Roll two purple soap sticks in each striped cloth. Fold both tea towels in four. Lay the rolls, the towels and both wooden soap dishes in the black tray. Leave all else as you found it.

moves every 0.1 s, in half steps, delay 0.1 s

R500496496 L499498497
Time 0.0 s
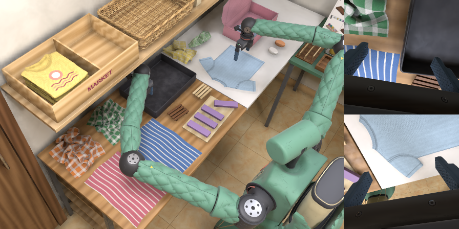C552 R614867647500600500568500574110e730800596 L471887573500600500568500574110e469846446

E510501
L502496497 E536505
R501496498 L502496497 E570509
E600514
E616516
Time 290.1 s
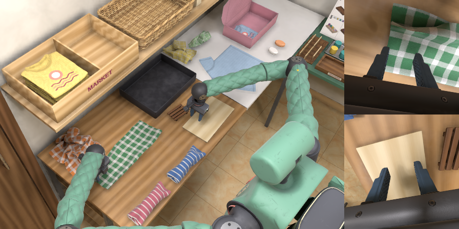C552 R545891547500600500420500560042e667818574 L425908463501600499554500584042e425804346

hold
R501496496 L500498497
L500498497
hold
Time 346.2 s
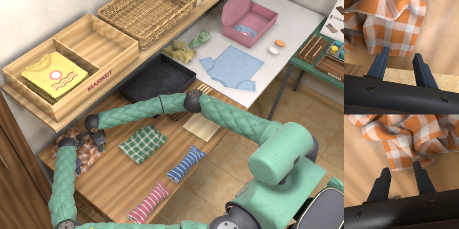C552 R417909505500600499442501581039e541834528 L391909471500600499574500432042e425814355

R506528500 L504526499e503520523
R504514499 L504512499e502516527
hold
hold
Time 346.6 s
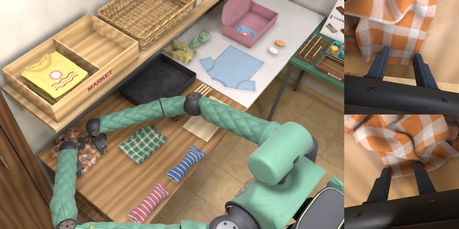C552 R417916506500600500443500582039e541838527 L391916471500600499574500432042e425816356

hold
hold
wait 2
R504494499 L504494501
hold
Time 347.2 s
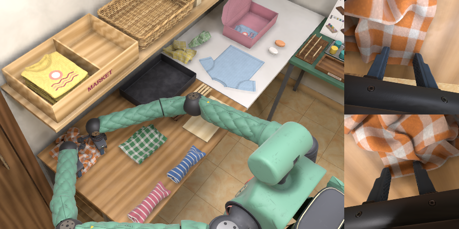C552 R417916506500600500443500582039e541837527 L391916471500600499574500432042e425816356

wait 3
R503498500 L503498500
R503502500 L503500500
R503504500 L503502500
R503504500 L501502499
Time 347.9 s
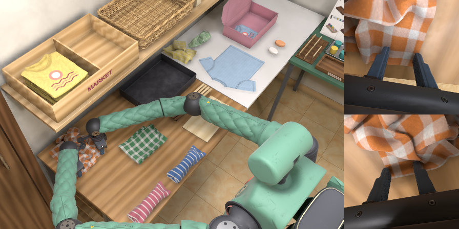C552 R417916506500600500443500582039e541838527 L392916472500600500574500432042e425816357

R503502500 L501502499
R503502500500500500495 L503504500500500500494
R504504501 L503504500
R503504503500500500490 L501504501500500500490
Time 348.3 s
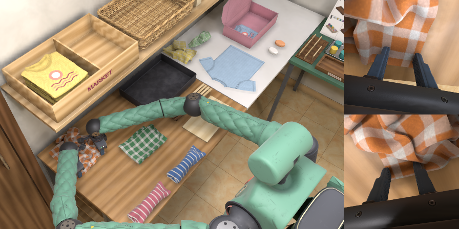C552 R417917506500600500443500582039e541838527 L391917472500600500574500432042e425816357

R501504504 L499504501500500500493
R500504503500500500492 L499504501500500500490
R501504504
R501504504500500500494 L501504501500500500495
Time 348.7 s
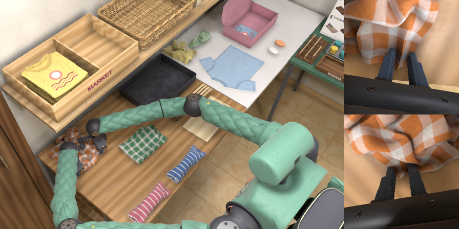C552 R417917506500600500443500582022e541838526 L391917472500600500574500432022e425817357

R500504506 L500504503
R501502504500502500494 L500504503500500500494
R501502504
R501504504500500500497 L500504500499500501497
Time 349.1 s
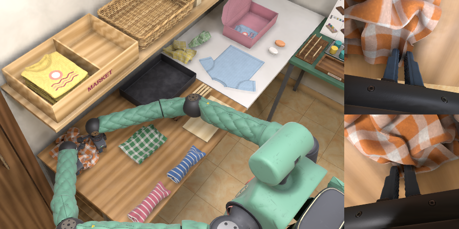C552 R416917507500600500443500582011e540838526 L390917472500600500574500432011e425817358

R501504504 L500502500
R501502504500500500495 L501502501500500500495
L500502503
R503502506
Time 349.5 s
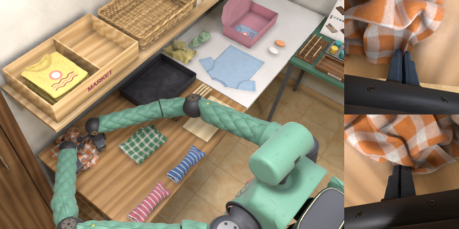C552 R416917507500600500443500582002e540838525 L390917473500600500574500432003e425817359

L501504501
R503504503
L503502500
R504502501
hold
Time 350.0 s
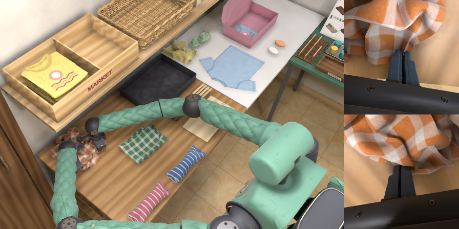C552 R415917508500600500443500582002e540838525 L390917473500600500574500432003e425817359

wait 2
R511494497501496501500 L499492501503504503500
R517482491504490504500 L494482506504510504500
R524472487506486506500 L493470504506512506500
R525462483506486506500 L496462501506512506500
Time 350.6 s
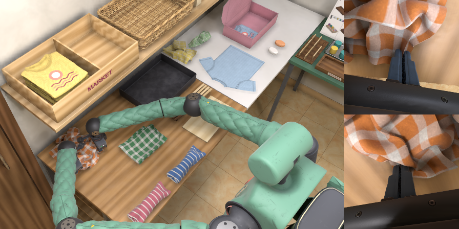C552 R417916507499600501441498580002e542838527 L389916474499600501572502430003e425817358

R528458483507490504500 L497458497507510507500
R528456480509492506500 L499456496509508508500
R531456480511496508500 L501454490510506510500
R534454480511500511500 L505452483513504510500e500490466
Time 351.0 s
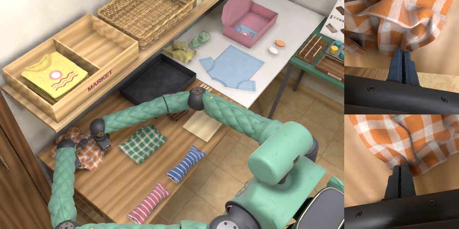C552 R421908503495600506435492575002e546834534 L387908473494600506566508425003e425814353

R535446478513502513500e514472522 L514448474514502511500e502484455
R539442477514502511500e512466520 L521440467514502511500
R544436473514502511500 L528436460514502511500
R548436471513502510500 L531434454514502511500
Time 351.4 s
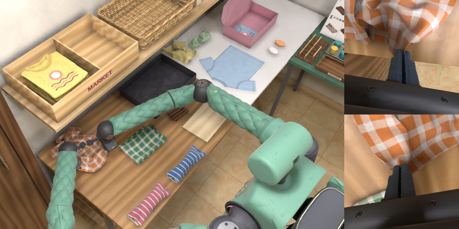C552 R428898499486598516436479574002e551827541 L389898469487598516564520426003e425809340

R549430473511502511500 L533432449513502513500
R546432473511502511500 L533432449511502511500
R532454481 L525454466509502506500
R514482494504502501500
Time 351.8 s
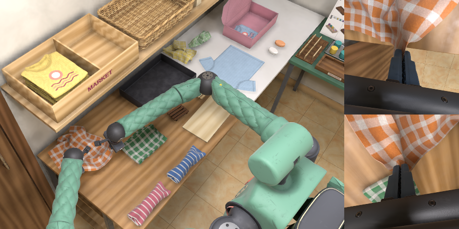C552 R438885493478594525440467573002e557819547 L396885459479594525560533427003e428805322

L501498501
R500502503500500500500
R503498500
hold
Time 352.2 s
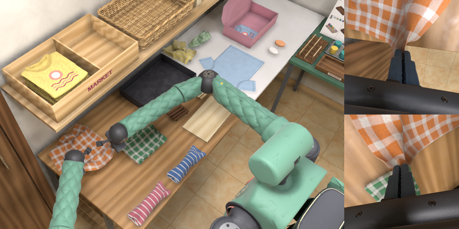C552 R439883493478594526440466573002e557818547 L396883457479594527560534427003e428805320

R507492496 L507492496
hold
hold
hold
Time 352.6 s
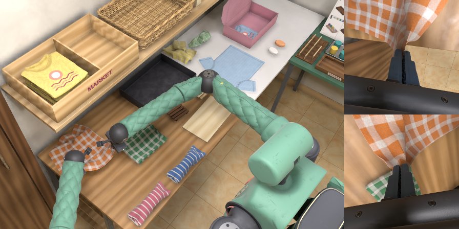C552 R439883492478594526440466572002e557818547 L397883456479594527560534428003e429805319

hold
hold
hold
hold
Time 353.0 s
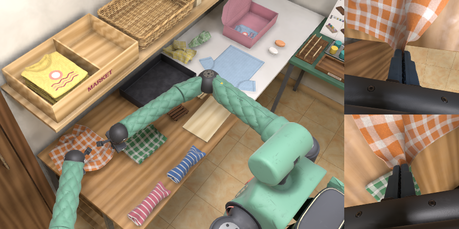C552 R439883492478594526440466572002e557818547 L397883457479594527560534427003e429805319

R520460483501500501500e494482497 L517460483501500504500e503486489
R535426470504500504500e499462501 L532424467503500506500e511474466
R545402460507500504500e501454504 L541402458506500506500
R546410461506500503500 L541408458506500503500
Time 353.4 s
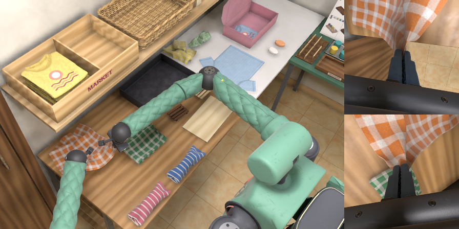C552 R443874488476593528441463572002e558813548 L400874452476593528559537428003e430802314

R542412466506500503500 L535412461504500504500
R539416468506500503500 L533416463504500504500
R536416471506500506500e494454494 L532418467506500506500
R535418470506500506500e497452494 L532418467506500506500
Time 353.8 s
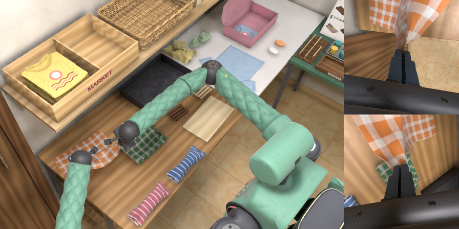C552 R452856481474591532442459570002e559804549 L407856444473591532558542430003e434798303

R538420470504502504500e496454493 L534418468504500504500e515490464
R538422470506500503500 L534420466504500504500e515490470
R534416471506500503500 L532416470504500504500e514482472
R534430471504500501500 L532430470503500503500e512492476
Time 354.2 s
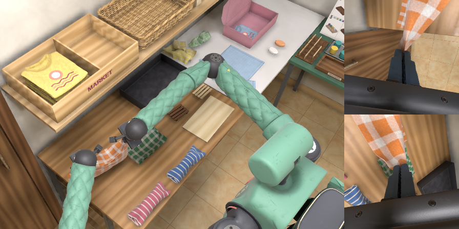C552 R458840475471589535443454568002e560793549 L413840438470589535556546431003e438795293

R532428473 L528428471e511492480
R531430474501500501500 L527430473501500501500e510492484
R529432476e501434487 L528430474e510492487
R528432474501500501500e504420482 L528432474e507488484
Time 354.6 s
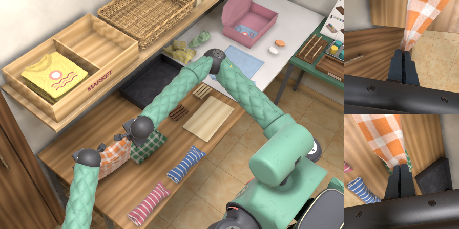C552 R464826469470588537444452568002e560785548 L419826432469588536556548432003e442794287

R529428473e503432483 L529430473501500501500
R528436474501500501500e498458484 L528434474
R527434476e507434482 L527434478501500501500
R524438478e508426477 L524440478
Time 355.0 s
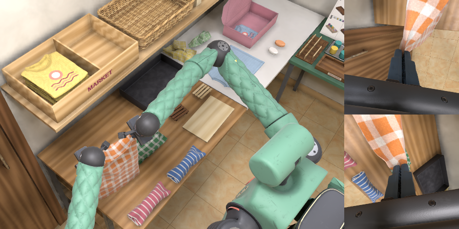C552 R469813464469587538444451567002e561770545 L424813426468587537555549433003e444791283

R524438478501500501500e507440479 L524438478501500501500
R522446480 L522444480
R515464487 L515464490
hold
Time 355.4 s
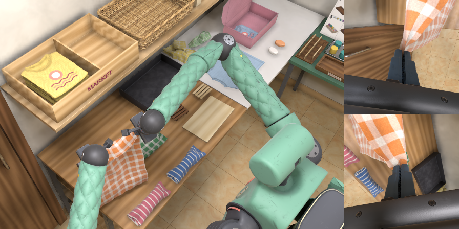C552 R473802459468587538444450567002e564757541 L428802422468587538555550433003e446790281

hold
L501498501
L504496499
hold
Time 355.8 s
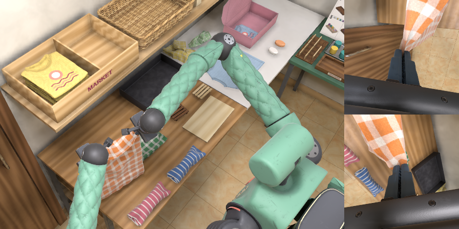C552 R473801460468587538444450567002e564756541 L428801422468587538555550433003e446789281

hold
R506498500 L506496500
hold
hold
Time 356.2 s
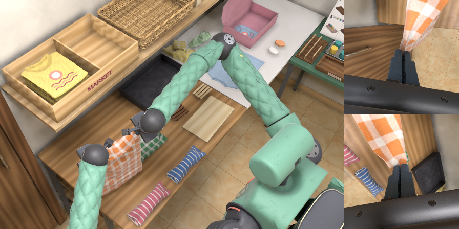C552 R474801459468587538444450567002e564756541 L428801422468587538555550433003e446789281

hold
hold
hold
hold
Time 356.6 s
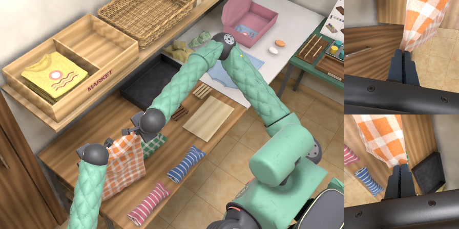C552 R474801460468587538444450567002e564756541 L428801422468587538555550433003e446789281

hold
hold
hold
hold
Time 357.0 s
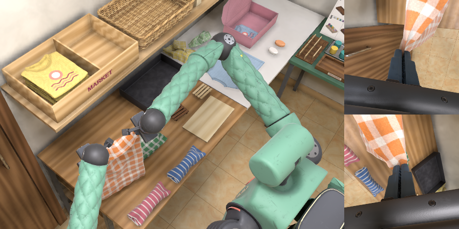C552 R474801459468587538444450567002e564756541 L428801422468587538555550433003e446789281

hold
hold
hold
hold
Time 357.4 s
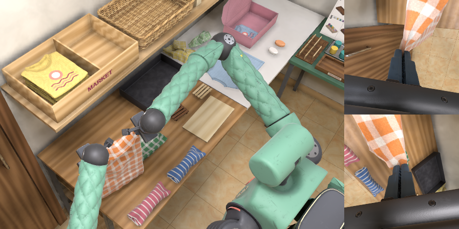C552 R474801459468587538444450567002e564756541 L428801422468587538555550433003e446789281

hold
hold
hold
hold
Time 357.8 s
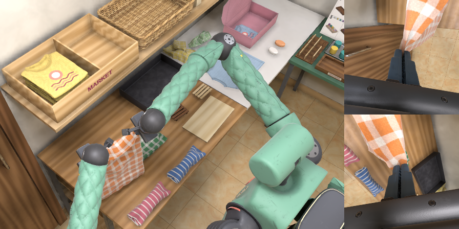C552 R474801459468587538444450567002e564756541 L428801422468587538555550433003e446789281

hold
hold
hold
hold
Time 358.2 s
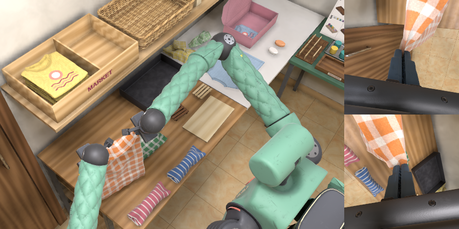C552 R474801459468587538444450567002e564756541 L428801422468587538555550433003e446789281

hold
hold
R504500499 L504498499
R510506490 L510506490
R518516481 L517514483
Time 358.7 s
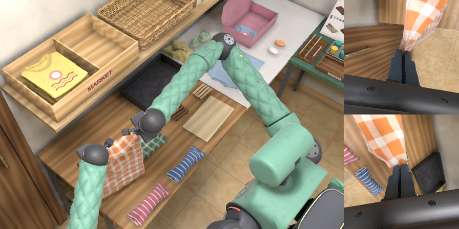C552 R474802459468587538444450567002e564756541 L428801422468587538555550433003e446789281

R520520477 L518520479503500500500
R517520483 L518520481
R513518487 L514520486
R511520491 L511518491
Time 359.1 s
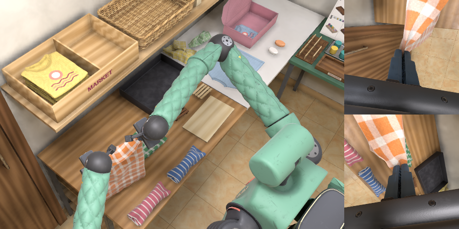C552 R477806455468587538444450567002e562758540 L431806418468586539555550434003e449792276

R508520494 L507518496
R507520496 L506518497
R506518497 L506520497
R504518499501502501500 L506518497
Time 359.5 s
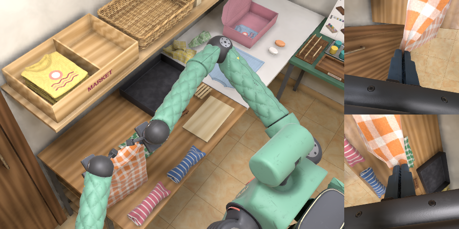C552 R478811454468587538444450567002e561760540 L432811417468586539555550433003e450794274

R500518503 L501518501
R496518507 L496516507
R492518514 L492518514
R489518517e497516506 L489518520
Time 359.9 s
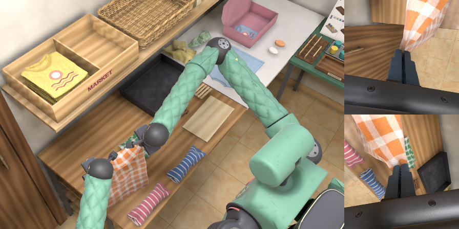C552 R477815455468586539445450567002e560762541 L431815417468586539555550433003e450796274

R488520521e497516506 L488518521
R488522521 L488520521
R486524523 L485522521
R482526524 L481526526
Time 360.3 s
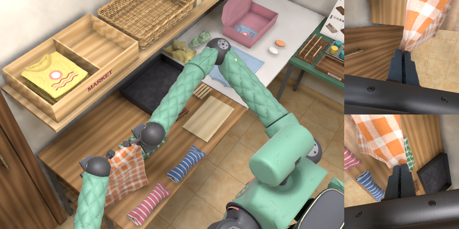C552 R473820459468586539445450567002e561764542 L428820422468587539555550433003e448795276

R478526529 L479526530
R478528531 L479530533e481498531
R479532533 L478530531e482498530
R478534531 L478532531e482498530
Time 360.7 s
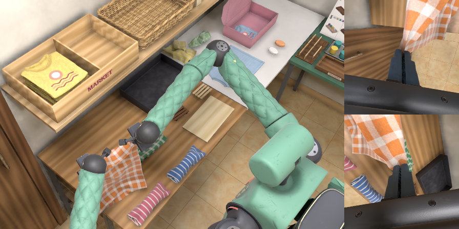C552 R468826465469587539445450567002e561769544 L423827428468587538555550433003e445795281

R475538534 L476536533
R474538536 L474538536
R472544537 L472544540
R471546541 L469546540
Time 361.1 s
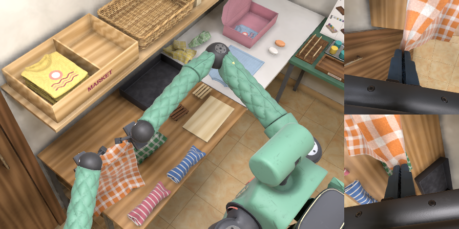C552 R462835472469587539445450567002e561775546 L417835435468587539555550433003e442795287

R471550541e494538506 L471548539
R469552543e493538504 L471550541
R469552540e492540503 L471552541
R471550539e490542502 L469550540
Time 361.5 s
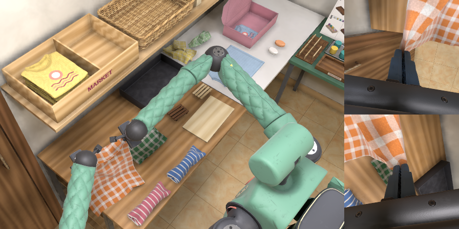C552 R455846481469587539445450567002e561781548 L410846443468587539555550433003e438797295

R472552537e493538502 L471550539
R471548539 L471548539e479508550
R474544536 L475544534
R476542533 L476540533
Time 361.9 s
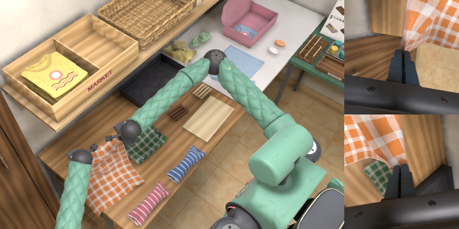C552 R449857489469587539445450567002e561787549 L403857451468587539555550433003e434799303

R479538530 L479538530
R482536527 L481534529
R485530524 L485528524
R489522517 L489522517
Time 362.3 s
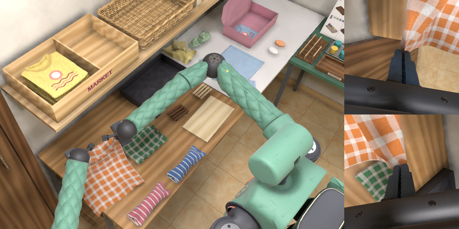C552 R444865495469587539445450567002e560793549 L398865457468587539555550433003e431800310

R494510509 L494510509
R500502503
hold
hold
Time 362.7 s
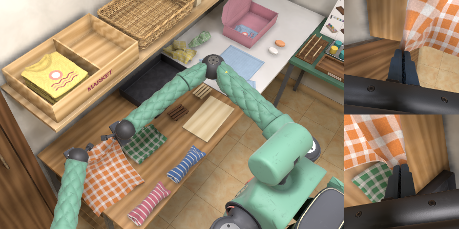C552 R442868497468586539445450567002e560795549 L397868459468586539555550433003e430801313

hold
hold
R501498501 L503498503
L500498503
R501496501 L500498503
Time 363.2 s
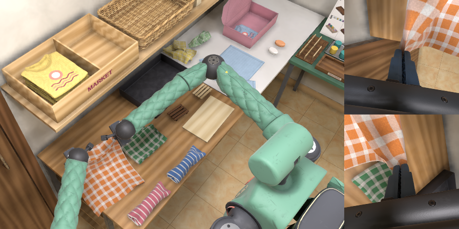C552 R442868497468586539445450567002e560795549 L397868459468586539555550433003e430801313

hold
hold
hold
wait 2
R508510494 L508506494
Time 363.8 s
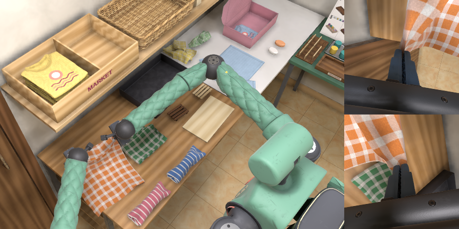C552 R442868497468586539445450567002e560795549 L396868459468586539555550433003e430802314

R513522487500498500500 L515518487
R518530481 L520528480500502500500
R520528480e493520496 L520530480
R522532477497500500500e490524493 L524534476499500499500e499510496
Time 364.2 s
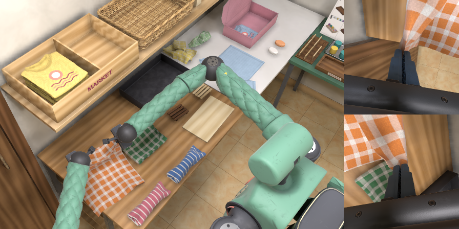C552 R444873494468586539445450566002e559798549 L399873457468586539555550433003e431803312

R525536471e491526494 L527536473
R529540470499500499500 L528538469499500499500e503512489
R532546467499500499500e486540492 L532546464e503516486
R531540463499500499500e486540492 L532540464499500499500
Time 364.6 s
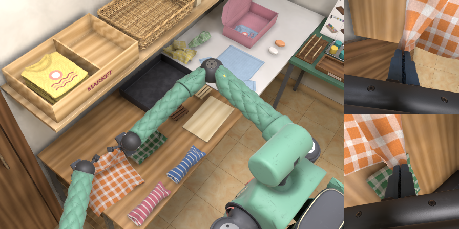C552 R449881489469587538444451567002e559801549 L404881451469587538555549433003e432806307

R536552460e487546490 L538550459e500514497
R536548460499500499500 L536546460499500499500
R536548460 L536546460499500499500
R535544461499500499500 L533546460
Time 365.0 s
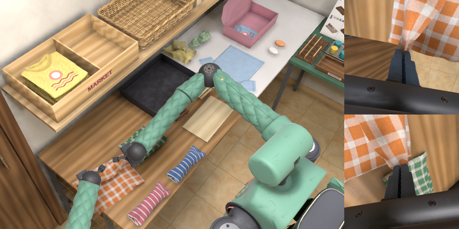C552 R456892481470588537444452568002e557808548 L410891443470588537556548432003e434807302

R535546459 L535546461499500499500
R532542464497500500500e489530489 L532540464499500499500
R531540466e489528489 L531538468
R528534471499500499500e490532487 L526536470499500499500
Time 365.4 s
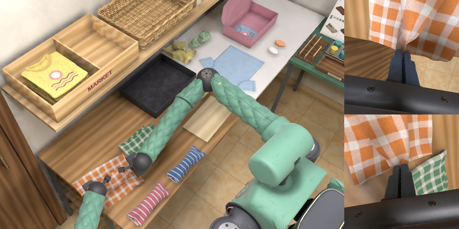C552 R462901473470589536444453568002e556814546 L417901435471589536556546432003e437811296

R524532476e490534487 L524534473e504518493
R520526480499500499500e490528487 L520526480499500499500
R518526481e490528487 L520526483
R513518484e491516492 L514516486
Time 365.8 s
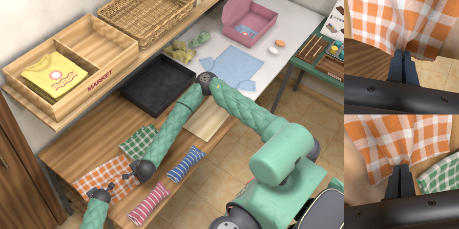C552 R466908468471589535443455569002e554819545 L421908430472589535557545431003e438813293

R513516487e491520489 L513516487
R508510491e494512494 L508510491
Re496506496
R503498500
